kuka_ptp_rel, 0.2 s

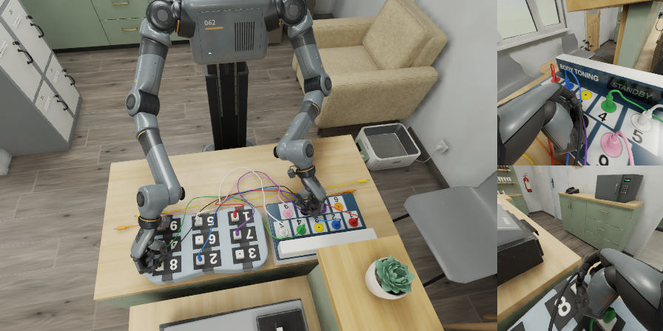R joints 39 30 -31 57 11 -51 105, 775 -327 81, 45 32 -83, 48 -87 -9, 0, tips 16 34 108, 25 57 109, 6 44 67, -13 41 60. L joints 27 28 -39 86 1 -69 111, 676 176 74, 35 -34 -88, -59 -80 7, 0, tips 14 -34 107, 25 -56 109, 6 -43 67, -13 -41 60. Torso joints 769. Base. Camera 1006 -111 945, -53 12 -84, 18 98 3

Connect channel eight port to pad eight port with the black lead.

R: PTP_REL {A1 -0.15, A2 0.13, A3 0.10, A4 0.60, A5 -0.05, A6 -0.39, A7 0.02}
R: GRIP(10.7)
R: SET_thumb({thumb_x 0.5, thumb_y -7.0, thumb_z 1.5})
R: SET_index({index_x 1.1, index_y 7.8, index_z 1.9})
R: SET_middle({middle_x 0.0, middle_y -2.4, middle_z 3.3})
R: SET_ring({ring_x 0.2, ring_y 0.2, ring_z 2.8})
L: PTP_REL {A1 -0.06, A2 0.07, A3 0.11, A4 0.43, A5 0.03, A6 -0.31, A7 -0.07}
L: GRIP(10.1)
L: SET_thumb({thumb_x 0.3, thumb_y 7.5, thumb_z 1.5})
L: SET_index({index_x 1.1, index_y -7.8, index_z 0.9})
L: SET_middle({middle_x 0.0, middle_y -0.6, middle_z 2.0})
L: SET_ring({ring_x 0.2, ring_y -1.4, ring_z 2.7})
